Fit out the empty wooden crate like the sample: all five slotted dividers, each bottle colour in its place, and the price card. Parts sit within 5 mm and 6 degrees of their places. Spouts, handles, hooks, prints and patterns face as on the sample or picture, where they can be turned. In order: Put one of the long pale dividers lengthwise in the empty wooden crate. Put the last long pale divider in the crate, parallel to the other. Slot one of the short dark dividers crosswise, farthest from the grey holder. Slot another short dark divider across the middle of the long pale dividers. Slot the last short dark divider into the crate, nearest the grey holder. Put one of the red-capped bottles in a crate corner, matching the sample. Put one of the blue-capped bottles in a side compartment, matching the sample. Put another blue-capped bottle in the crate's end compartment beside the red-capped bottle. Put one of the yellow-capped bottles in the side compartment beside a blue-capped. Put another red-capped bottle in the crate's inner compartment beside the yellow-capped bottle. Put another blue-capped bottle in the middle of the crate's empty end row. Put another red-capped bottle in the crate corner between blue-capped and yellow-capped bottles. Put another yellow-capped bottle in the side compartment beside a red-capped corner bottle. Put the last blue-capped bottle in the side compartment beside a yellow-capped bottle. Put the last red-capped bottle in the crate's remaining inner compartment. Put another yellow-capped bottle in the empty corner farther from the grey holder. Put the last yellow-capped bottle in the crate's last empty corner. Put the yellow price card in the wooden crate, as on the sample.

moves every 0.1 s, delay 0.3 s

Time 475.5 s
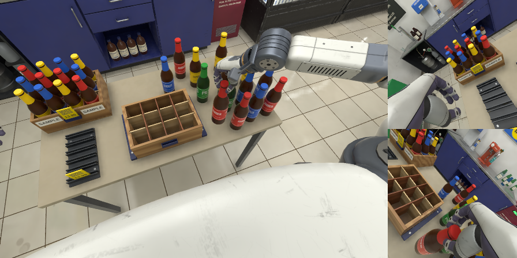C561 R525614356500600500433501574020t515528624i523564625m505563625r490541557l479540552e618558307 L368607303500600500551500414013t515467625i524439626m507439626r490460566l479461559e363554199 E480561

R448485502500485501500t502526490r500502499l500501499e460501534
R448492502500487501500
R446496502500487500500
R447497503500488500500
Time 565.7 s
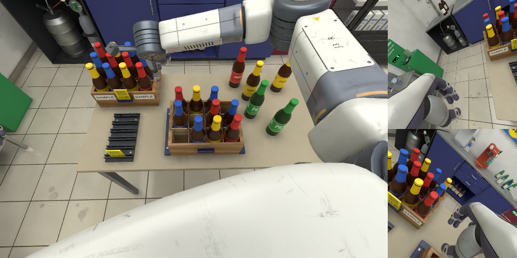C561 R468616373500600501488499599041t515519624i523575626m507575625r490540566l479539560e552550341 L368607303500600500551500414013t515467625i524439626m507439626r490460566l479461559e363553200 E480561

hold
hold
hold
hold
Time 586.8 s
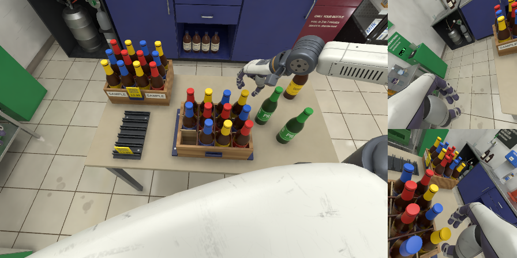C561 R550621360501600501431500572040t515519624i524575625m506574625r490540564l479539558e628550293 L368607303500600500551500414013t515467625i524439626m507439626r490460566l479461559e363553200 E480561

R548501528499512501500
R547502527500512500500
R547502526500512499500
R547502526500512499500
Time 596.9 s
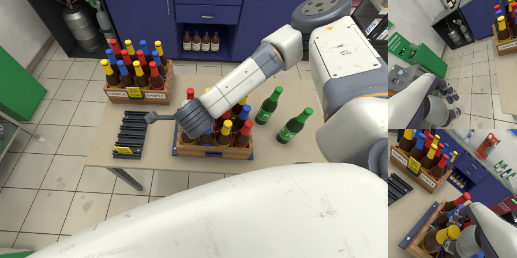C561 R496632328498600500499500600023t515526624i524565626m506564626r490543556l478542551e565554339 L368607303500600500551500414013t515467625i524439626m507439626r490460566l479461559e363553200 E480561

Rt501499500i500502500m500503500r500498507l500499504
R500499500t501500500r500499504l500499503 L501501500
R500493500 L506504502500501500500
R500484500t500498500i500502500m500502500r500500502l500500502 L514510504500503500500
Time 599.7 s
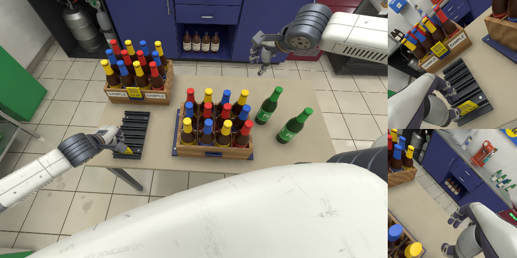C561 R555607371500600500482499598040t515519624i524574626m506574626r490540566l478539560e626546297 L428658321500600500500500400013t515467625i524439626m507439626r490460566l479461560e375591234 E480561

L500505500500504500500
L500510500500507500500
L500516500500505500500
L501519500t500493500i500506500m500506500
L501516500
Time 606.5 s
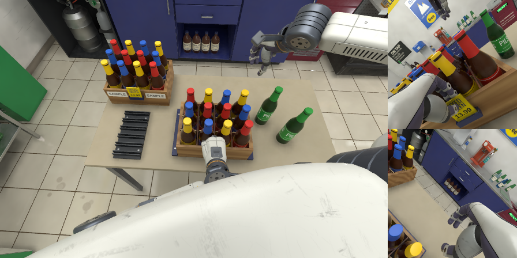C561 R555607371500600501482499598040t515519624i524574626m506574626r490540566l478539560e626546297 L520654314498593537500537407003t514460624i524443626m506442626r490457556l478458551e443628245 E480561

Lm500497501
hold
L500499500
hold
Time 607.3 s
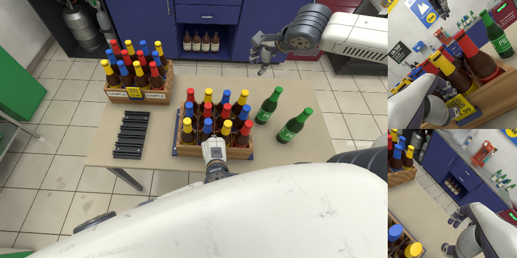C561 R555607371500600500482499598040t515519624i524574626m506574626r490540566l478539560e626546297 L520654314498593537500537407010t514464624i524440625m506438626r490457556l478458551e443628244 E480561

L500492500e499498505
L500482499
L498473498t500503500i500499500r500501502l500501502
L487469496m500501500r500501504l501503503
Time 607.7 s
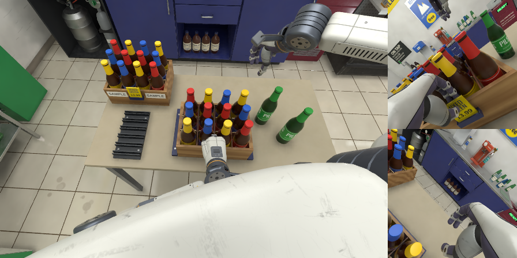C561 R555607371500600501482499598040t515519624i524574626m506574626r490540566l478539560e626546297 L520653314498593537500537407010t514464624i524440625m506438626r490457556l478458551e443628245 E480561

L473472494t501504500i499497500m500499500l501502505e478499500
L460479494r500501506l500501503e466498497
L453486496t501503501i500497500l500500502e459496493
L450490498r500501505l500500502e455494490
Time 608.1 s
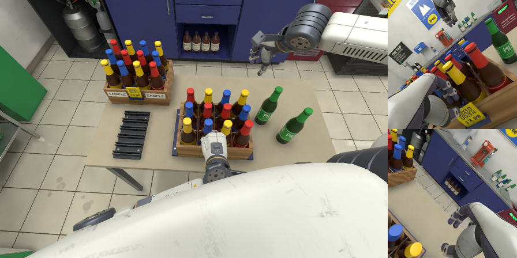C561 R555607371500600500482499598040t515519624i524574626m506574626r490540566l478539560e626546297 L518643313498593537500537407013t514466624i524439625m507437626r490458558l478460553e441627246 E480561

L452490498t500503500i500498500m500498500r500500502e455491489
L451490498r500500502l501500502e455488488
L451490497t500502500i500498500m500498500l501500502e455486486
L452490497e456483484
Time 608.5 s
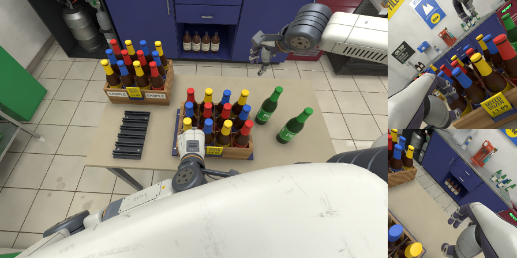C561 R555607371500600500482499598040t515519624i524574626m506574626r490540566l478539560e626546297 L500636311498593537500537407019t515470625i524436625m507436626r490459564l478461556e425626244 E480561

L453490498t500502500m500498500e457480483
L463493498i500499500l500500501e466482486
L475495499
L488497500
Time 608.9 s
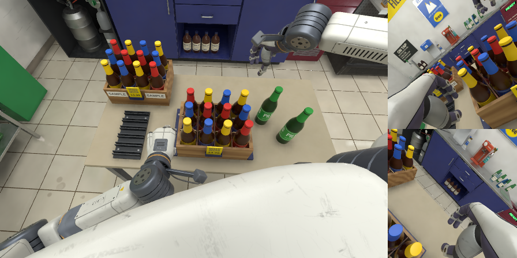C561 R555607371500600500482499598040t515519624i524574626m506574626r490540566l478539560e626546297 L477631310498593537500537407023t515472625i524434625m507434626r490459566l479461559e401617236 E480561

L496499500
hold
hold
hold
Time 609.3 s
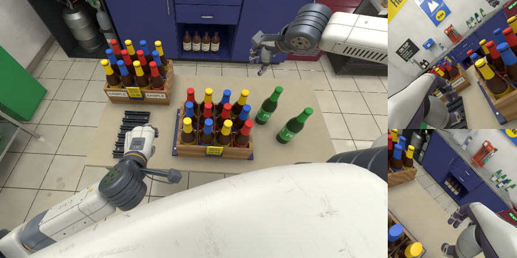C561 R555607371500600500482499598040t515519624i524574626m506574626r490540566l478539560e626546297 L468629310498593537500537407026t515473624i524433625m507433626r490459566l478461560e395614233 E480561

hold
hold
hold
hold
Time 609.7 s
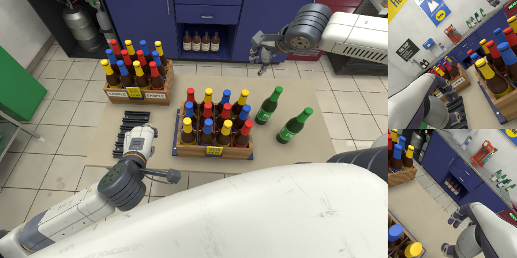C561 R555607371500600500482499598040t515519624i524574626m506574626r490540566l478539560e626546297 L467629310498593537500537407026t515473624i524433625m507433626r490459566l478461560e395614233 E480561

hold
hold
hold
hold
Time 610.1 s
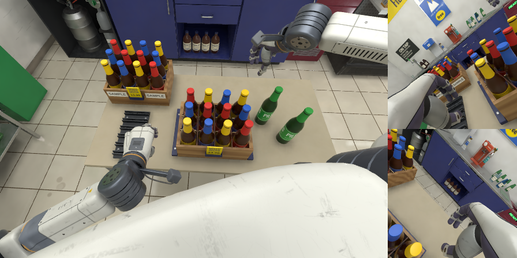C561 R555607371500600500482499598040t515519624i524574626m506574626r490540566l478539560e626546297 L467629309498593537500537407026t515473624i524433625m507433626r490459566l478461560e395614233 E480561

done
